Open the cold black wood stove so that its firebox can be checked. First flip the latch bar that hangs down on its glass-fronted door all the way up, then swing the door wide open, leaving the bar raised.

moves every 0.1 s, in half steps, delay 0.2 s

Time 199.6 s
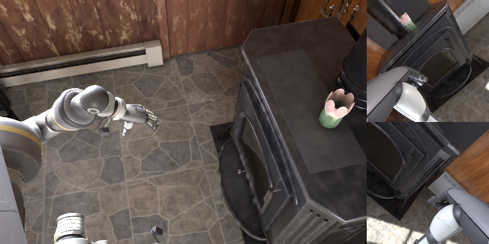C557 R500747294500600500598500520081t513490603i518589604m503590605r489590602l476588586e490661222 L459720384500600500402500480081t513510603i518411604m503411605r489410602l476412586e374724388

hold
R500498500 L500504500
R500496500e506504497 L500512500e494498511
Re512510495 L500520500499500502500e491500518
Re517516493 L502530501e486492531
Re520518493 L502542501499500506500e486496531
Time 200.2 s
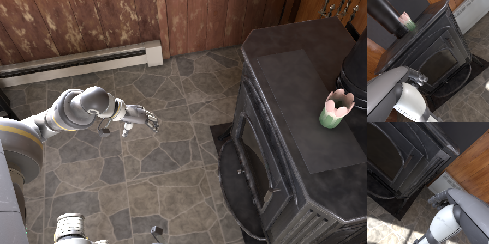C557 R500747294500600500598500520081t513490603i518589604m503590605r489590602l476588586e491662222 L458723384499600500402499480081t513510603i518411604m503411605r489410602l476412586e372724389

R500494500e523522492 L500562500499500511500e495514518
R502496501e524524493 L500574500498500512500e500530504
Re526528494 L498578499497500514500e502536501
Re524526493 L496576500497500514500e502534501
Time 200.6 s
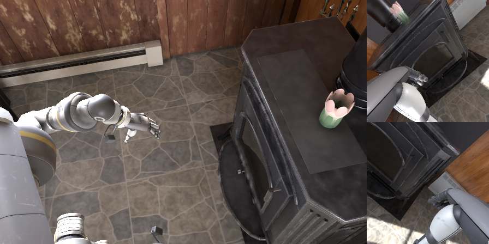C557 R500746294500600500598500520081t513490603i518589604m503590605r489590602l476588586e496667220 L458736384492600499402492480081t513510603i518411604m503411605r489410602l476412586e370727393

R500498500e522526496 L494570499497500514500e500532500
R500500500e520524497 L494562499498500512500e500528500
Re517522498 L494554499497500510500e498524499
R500502500e513518498 L494542499498500508500e498518499
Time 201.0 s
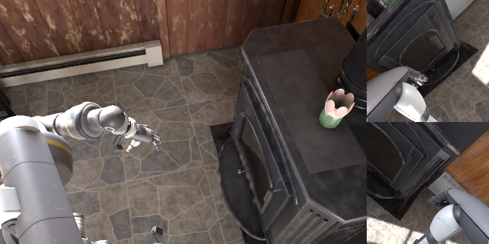C557 R500746294500600500598500520081t513490603i518589604m503590605r489590602l476588586e501673219 L457752384481598496404481480081t513510603i518411604m503411605r489410602l476412586e370734393

Re509512500 L496528500499500506500e500512500
R500502500 L498514499
hold
hold
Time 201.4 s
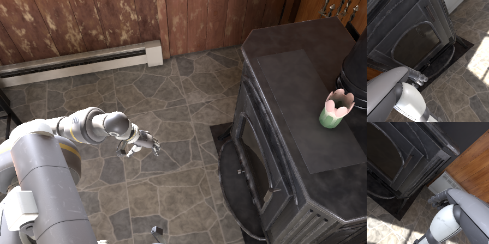C557 R500746294500600500598500520081t513490603i518589604m503590605r489590602l476588586e503676218 L456758383477597495405477480081t513510603i518411604m503411605r489410602l476412586e370737393

hold
hold
L500502500500502500500
L508504493504510497500t500497501i500503501m500504500r500504500l500503501
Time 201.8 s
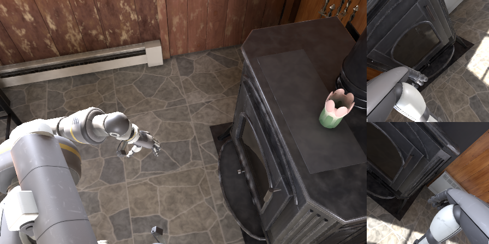C557 R500747294500600500598500520081t513490603i518589604m503590605r489590602l476588586e503676218 L456758383477597495405477480081t513510603i518411604m503411605r489410602l476412586e370737393

L521508486509520496500t500493501i500507501m500507500r500507500l500505503
L536512479514534491500t500490501i500510501m500510500r500510500l500507504
L546516473517544489500t500489500i500511500m500511500r500511500l500506503
L551518468518546487500t500489500i500510500m500511500r500511500l501506503
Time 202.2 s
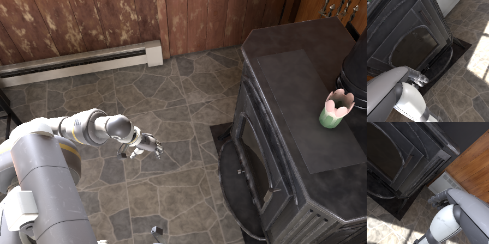C557 R500747294500600500598500520081t513490603i518589604m503590605r489590602l476588586e503676218 L460760381481598505402481494073t513504605i518418606m503417605r490417602l476417588e373736396

L551518468517546484500t500489500i500510500m500511500r500511500l501507502
L554518468517546482500t500495500i500502500m500501500r500506500l500508502
L556518469518546480500t501482498i500509499m500504499r500506500l500508501
R500500500 L558520468516546479500t500498500i500501500m500502500r500501500l499499499
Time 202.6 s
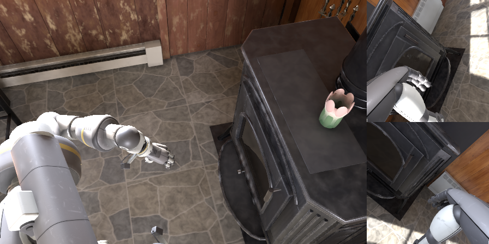C557 R500747294500600500598500520081t513490603i518589604m503590605r489590602l476588586e503676218 L472764375496597523404490527050t513492605i518429606m503429605r490430602l477427592e381735400

L558522468515544476500t500499500i500504500m500505500r500502500l499499499
L561522467516542475500r500501500l499499499
L565524467517542473500i500501500l500503499
L570524467516540470500m500501500l500499498
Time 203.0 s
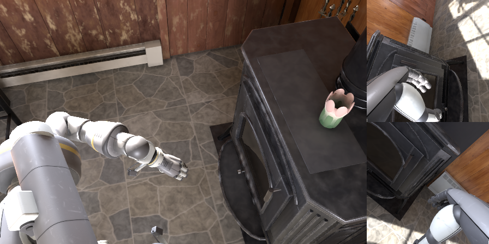C557 R500747294500600500598500520081t513490603i518589604m503590605r489590602l476588586e503676218 L486768368522592532418500557042t513487604i518433605m503432605r490432602l477432594e388738400

L573526466515538467500
L578528465514534465500
L584530466515532463500
L591530465519526460500
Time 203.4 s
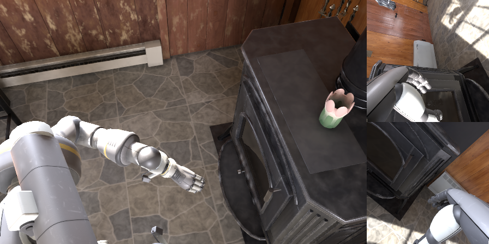C557 R500747294500600500598500520081t513490603i518589604m503590605r489590602l476588586e503676218 L504774361553579532438509578042t513488604i518433605m503433605r490432602l477432592e397742398

L598532466519520456500
L601534468522512455500
L604532472525504454500
L604530476528494456500
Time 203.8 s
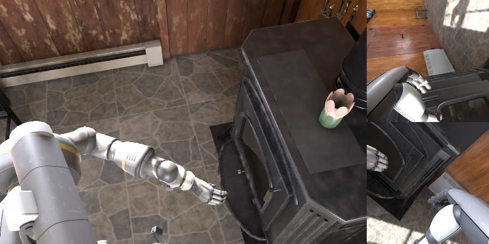C557 R500747294500600500598500520081t513490603i518589604m503590605r489590602l476588586e503676218 L526780354579552533455513588042t513488604i518433605m503433605r490432602l477431592e410750388

L602528484531484460500
L596526490531476467500
L590524498530470473500t500498500i500502500m500502500r500502500l500502500
L574520506527472480500t500495500i500505500m500505500r500505500l500505500
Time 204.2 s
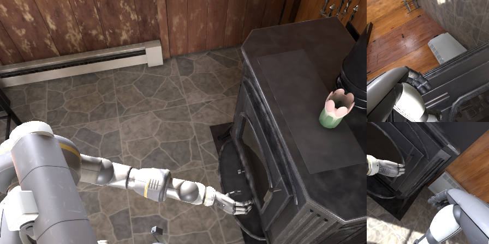C557 R500747294500600500598500520081t513490603i518589604m503590605r489590602l476588586e503676218 L549784350586518548450506586042t513488604i518433605m503433605r490432602l477431592e424761359

L559516509520476488500i500505500r500505500l500505500e580476411
L546510516510484494500t500496500i500505500m500505500r500505500l500505500e565474467
L538506518t500496500i500505500m500505500r500505500l500505500e551476502
L527504517t500496500i500505500m500505500r500505500l500505500e535482515
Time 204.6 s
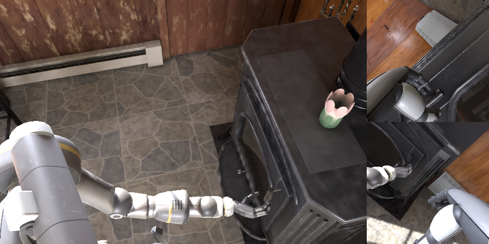C557 R500747294500600500598500520081t513490603i518589604m503590605r489590602l476588586e503676218 L563787352577500563437500577033t513484604i518438605m504438605r490438602l477436592e441757339

L517500514t500496500i500505500m500505500r500505500l500505500e522486514
Lt500496500i500506500m500505500r500505500l500505500
Lt500496500i500506500m500505500r500505500l500505500
L499502502t499496500i500506500m500505500r500505500l500505500
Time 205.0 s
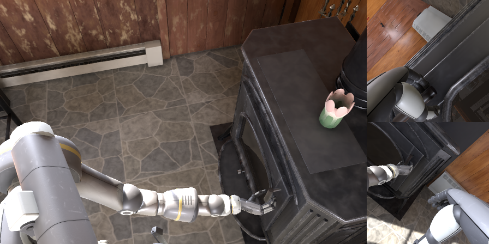C557 R500747294500600500598500520081t513490603i518589604m503590605r489590602l476588586e503676218 L567787355577500564436500577022t513479605i518445606m504444605r490444602l477443592e447754341

Lt499496500i500506500m500505500r500505500l500505500
Lt500495500i500506500m500505500r500505500l500499500
Lt500495500i500506500m500505500r500505500l500499500
Lt500495500i500503500m500505500r500505500
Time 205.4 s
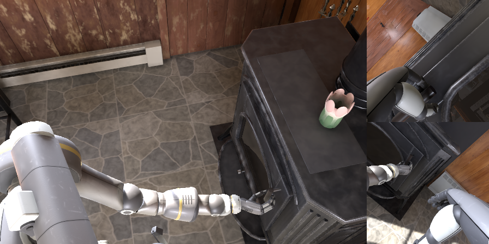C557 R500747294500600500598500520081t513490603i518589604m503590605r489590602l476588586e503676218 L567787355577500564436500577011t512474605i518452606m504450605r490450602l477446592e447754341

Lt500495500i500501499m500505500r500505500
L503500504496500498500t500495500m500505500r500505500
L505500503492500498500t500495500r500501500
L507500495483500498500t500495500
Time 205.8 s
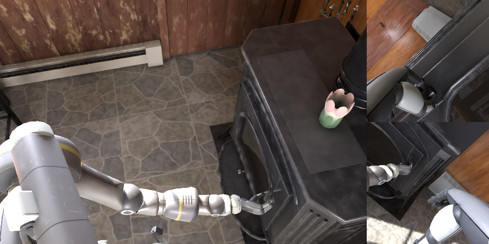C557 R500747294500600500598500520081t513490603i518589604m503590605r489590602l476588586e503676218 L567787355577501564436501577002t513469605i518452606m504456605r489455603l477445592e447754341

L504500484475500496500t501488495i499507497m500503498r500503499l500501500e505496507
L504496475464502492500t504473486i499515494m500506496r500504498l500502500e504498509
L506494467453502491500t507460474i499520490m501510494r501506497l501503500e508496502
L507490461448500490500t506465477m501508495r501505498l501503499e508496498
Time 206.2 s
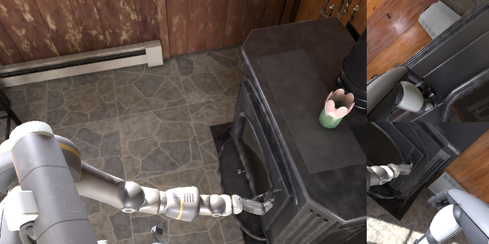C557 R500747294500600500598500520081t513490603i518589604m503590605r489590602l476588586e503676218 L568788354577510563437518575000t512465604i517457604m503460604r489457602l476446592e448753343

L507486463447500489500t505468479i498518490l501504499e505496498
L506482467448500488500t505470481e504498500
L506478467448500488500r501504498l500502500e502500501
L505472469447500489500r501505498e502500501
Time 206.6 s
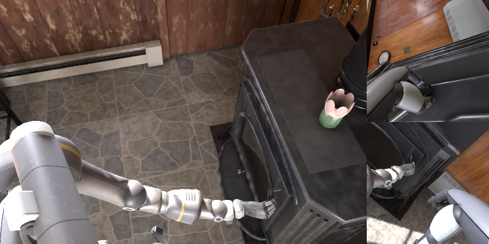C557 R500747294500600500598500520081t513490603i518589604m503590605r489590602l476588586e503676218 L570786347579527556439549562000t512462602i518457604m503462602r490458602l477447591e450752344

L504470471447500489500m501505497l500503500e498498499
L504466475448500488500r500504498e500498500
L502464479448498488500l501503499e498502499
L502462483448498488500l501504499e494504494
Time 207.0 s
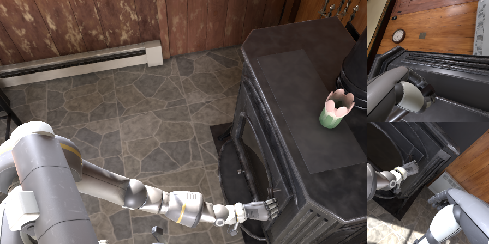C557 R500747294500600500598500520081t513490603i518589604m503590605r489590602l476588586e503676218 L571782342581540542444574538000t514463603i518457604m505463602r490459601l477448592e450752345

L502464488448500488500r501503499l501503499
L499466493456500490500
L499472497465498493500e495502504
L498480499476498494500i498519489
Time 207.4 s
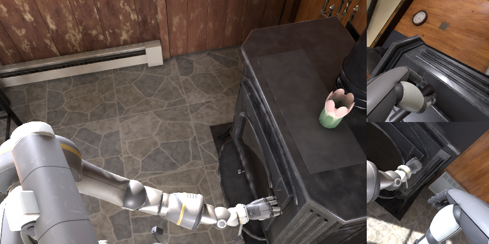C557 R501747294500600500598500520081t513490603i518589604m503590605r489590602l476588586e503676218 L571776338585546526450586507000t514463603i518457604m506463602r490460601l477449591e449753344

L497484501484500496500
L499488502492500498500
Lt503469481l501502500
hold
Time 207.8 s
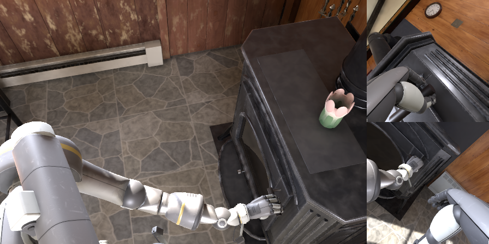C557 R501747294500600500598500520081t513490603i518589604m503590605r489590602l476588586e503676218 L572774338586547519453588496000t514463603i517457604m505463602r490460601l477449591e449753345

hold
L489494499503500499500
L477498497503504499500l501503499
L459498496502508501500t502469481
L437498495502512501500
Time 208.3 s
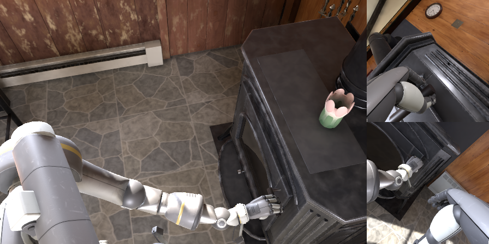C557 R501747294500600500598500520081t513490603i518589604m503590605r489590602l476588586e503676218 L570774337586547519453588497000t514463603i517457604m505463602r490459601l477449592e447754346

L415498497500516500500l501502499
L400498501500520500500t502470481
L391498505500522500500
L391498509500524500500l501502500e403504584
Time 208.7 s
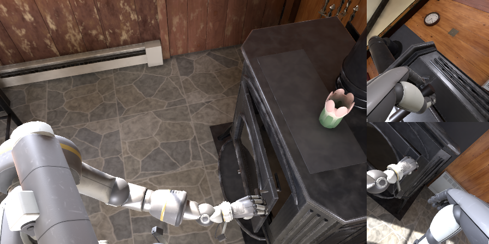C557 R500747294500600500598500520081t513490603i518589604m503590605r489590602l476588586e503676218 L553774336588547509452588503000t514463603i517457604m505463602r490460601l478449591e429761352

L392498515498524499500t502470482
L394498520498522499500
L394498524500522500500
L395498530500524500500l501503499
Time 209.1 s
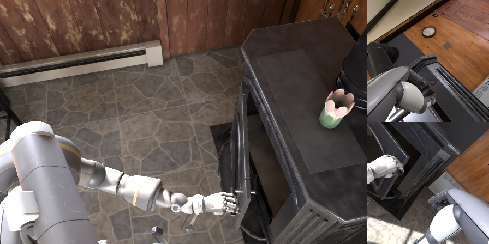C557 R500747294500600500598500520081t513490603i518589604m503590605r489590602l476588586e503676218 L530774338588547493454588511000t514463603i517457604m505463602r490460601l478449592e408759371

L397498535500524500500
L399498539498524499500
L401498544498522499500l501502499
L401498549500522500500e474408586
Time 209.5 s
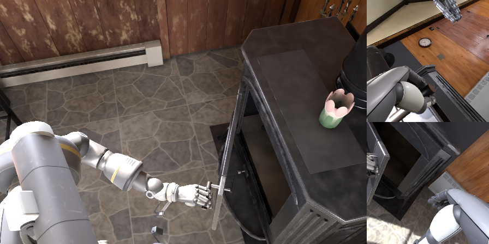C557 R500747294500600500598500520081t513490603i518589604m503590605r489590602l476588586e503676218 L507774344585547477457588520000t514463603i517457604m505463602r490460601l478449592e396745394

L403496554500524500500t501471482
L407496559500524500500
L410496563500522500500l501502500
L413498564499522497500t500477488i499514493m499504498l501501500
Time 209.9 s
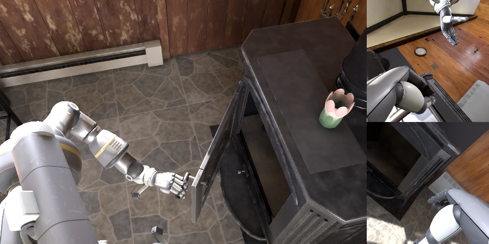C557 R500747294500600500598500520081t513490603i518589604m503590605r489590602l476588586e503676218 L485774354580547463461588527000t514463603i517457604m505463602r490460601l478449591e391726410

L417500569499524497500t500492497i500505498m499501499r500501500l500501500
L420498573500524500500t500501500i500499500m500499500r500499500l500500499
L433500566502520501500l500499500
L448500554500514500500r500499500
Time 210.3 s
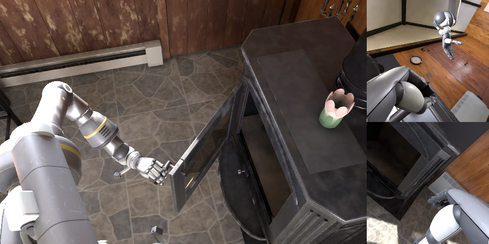C557 R500747294500600500598500520081t513490603i518589604m503590605r489590602l476588586e503676218 L467774368572546449467588533000t514465603i518456604m505463602r490459602l478449591e389711417

L466500538500510500500t499500500i500499500m501498501r500498500l500498500
L477502526502508501500t499503500i500496500m501493501r500496500l500496500
L488500514t498509501i500492501m501491502r500490500l500493500
L497500505t498515501i500488501m500484503r500486501l500490500
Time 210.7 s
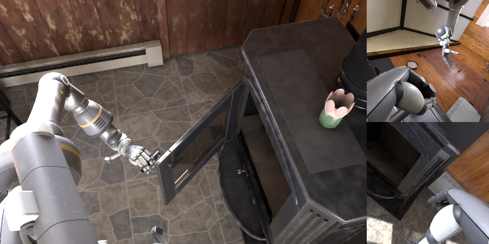C557 R500747294500600500598500520081t513490603i518589604m503590605r489590602l476588586e503676218 L458774376568547443470588536000t515466603i518455604m506461602r490457601l477446591e388706419

Lt499515501i500486501m499483503r500484501l500489500
Lt500513500i500487500m499484501l500490500
Lt500508500i500490500m498487500r500490500l500491500
Li500495500l500495500
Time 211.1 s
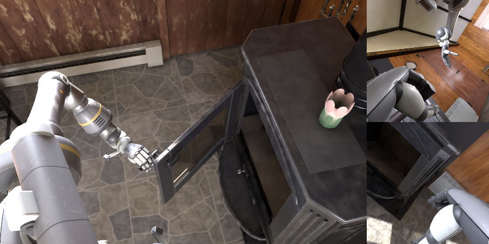C557 R500747294500600500598500520081t513490603i518589604m503590605r489590602l476588586e503676218 L458774377567547443470588537029t513482604i518439605m505443605r490441602l477434592e388706419

Ll500499500
L498500499t499500500i500501500m499500500r500499500l500502500
L491500488t500503500i500498500m500497500r499496500l500499500
L479500475t500506500i500494500m500494500r499492500l500495500
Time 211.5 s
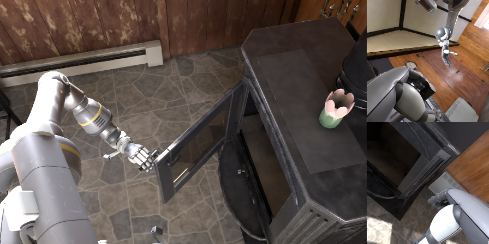C557 R500747294500600500598500520081t513490603i518589604m503590605r489590602l476588586e503676218 L457774377567547443470588537039t513486604i518434605m504435605r490435602l477430592e388706419

L469500456497492501500t500510500i500491500m500490500r500489500l500491499
L462500436497480501500t500511500i500489500m500489500r500489500l500491498
L468500421500466500500t500512500i500489500m500489500r500489500l500491497
L482500415500454500500t500512500i500489500m500489500r500489500l500492496
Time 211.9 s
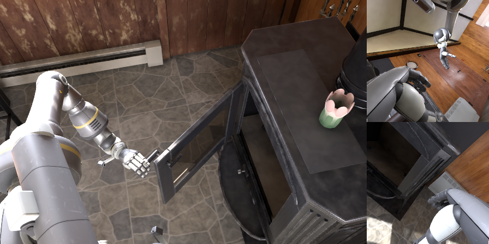C557 R500747294500600500598500520081t513490603i518589604m503590605r489590602l476588586e503676218 L451774367571547447467588533057t512495604i518426605m504426605r489425602l477422591e386705418

L506500421497448501500t500511499i500490499m500489500r500490500l500493497e469558470
L528500436497448501500t500508499i500493499m500491500l499494497
L550500454498450499500i500496499r500495500
L564500469498448499500
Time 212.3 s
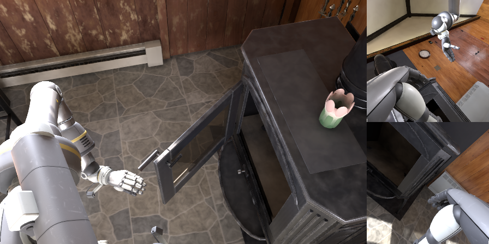C557 R500747294500600500598500520081t513490603i518589604m503590605r489590602l476588586e503676218 L453774352585546476457588517081t512509604i518413605m503412605r489412602l477414587e379717412

L576500486498448499500r500499500
L581500501499448502500e498584428
L583500515499448502500
L582502526497448501500
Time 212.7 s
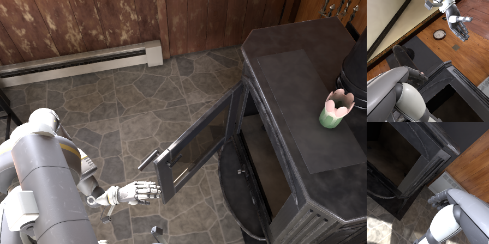C557 R500747294500600500598500520081t513490603i518589604m503590605r489590602l476588586e503676218 L469774349588546510454589498081t512510603i518411604m503410605r489410602l476412586e375736397

L576504536498448499500
L568502543498448499500
L553502549497448501500e539552432
L542502552497448501500e542544439
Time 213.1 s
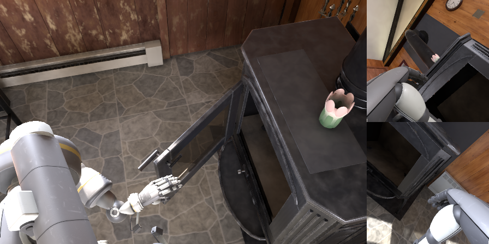C557 R500747294500600500598500520081t513490603i518589604m503590605r489590602l476588586e503676218 L485775358578547543459588479081t512511603i518411604m503410605r489410602l476412586e380752379

L528502554499448502500e539538439
L514502551497450501500e536530442
L495502547498462499500e517514468
L479502548500480500500
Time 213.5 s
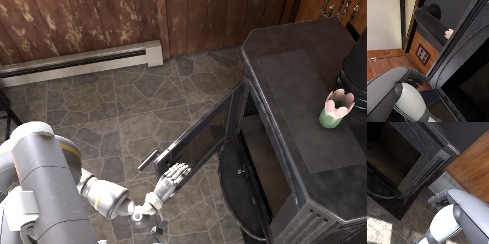C557 R500747294500600500598500520081t513490603i518589604m503590605r489590602l476588586e503676218 L491776370555548568470588463081t512511603i518411604m503410605r489410602l476412586e389760366

L465502545
L455500542500504500500
L445500548500510500500
L432500563500512500500
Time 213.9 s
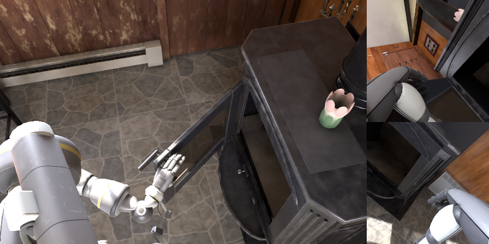C557 R500747294500600500598500520081t513490603i518589604m503590605r489590602l476588586e503676218 L484776380550548572472587460081t512511603i518411604m503410605r489410602l479412586e384757370

L425500576498512499500e433426582
L422500585498512499500l498500500e439414588
L424498595500512500500l497500500e449406582
L428500600499510502500e463404573
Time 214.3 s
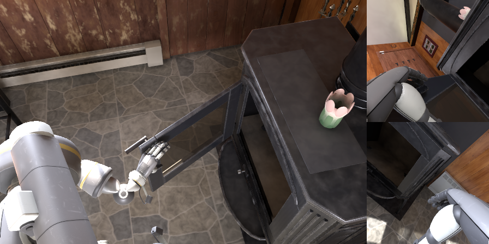C557 R500747294500600500598500520081t513490603i518589604m503590605r489590602l476588586e503676218 L468776396556549567468587463081t512511603i518411604m503410605r489410602l478412586e370742387

L436498602497506501500e478408566
L443500606497504501500
L452500610499504502500
L457500613
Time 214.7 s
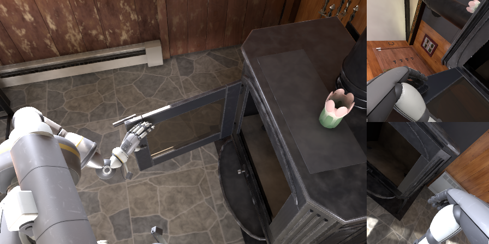C557 R500747294500600500598500520081t513490603i518589604m503590605r489590602l476588586e503676218 L454776418560550562465586464081t512511603i518411604m503410605r489410602l476412586e364722402

L465498608499500502500e513446534
L474500599e521460529
L483500586l501500500
L489498576497498501500
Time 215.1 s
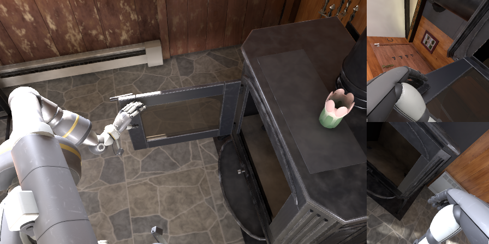C557 R500747294500600500598500520081t513490603i518589604m503590605r489590602l476588586e503676218 L446776441560551561463586464081t512511603i518411604m503410605r489410602l475412586e367709410

L494500562
L497500553499498502500
L497500539
L498500529500498500500
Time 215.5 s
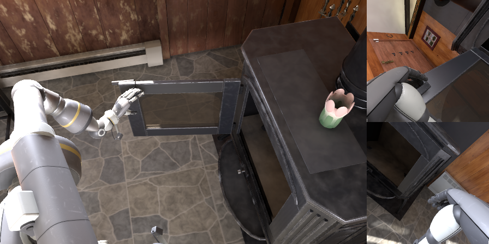C557 R500747294500600500598500520081t513490603i518589604m503590605r489590602l476588586e503676218 L444776456560553561463585462081t512511603i518411604m503410605r489410602l476412586e369707412

L500500516500498500500
L500500504
hold
hold
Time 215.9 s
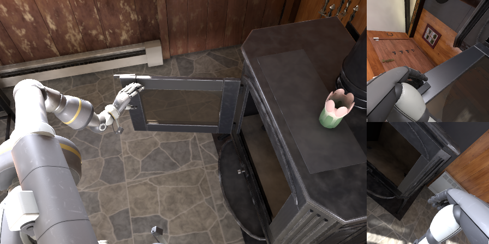C557 R500747294500600500598500520081t513490603i518589604m503590605r489590602l476588586e503676218 L444776460559553561464585462081t512511603i518411604m503410605r489410602l476412586e370707412

hold
L499494477
L498488453e495480504
L498482433e495478504
L498480419
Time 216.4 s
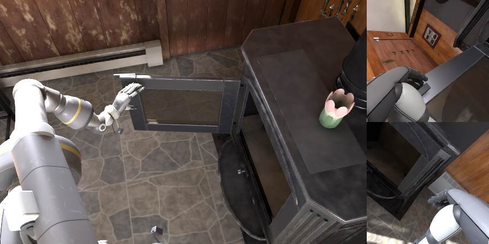C557 R500747294500600500598500520081t513490603i518589604m503590605r489590602l476588586e503676218 L444775456559553561464585462081t512511603i518411604m503410605r489410602l476412586e369705412

L495478413
L494480415
L499484431
L499488452
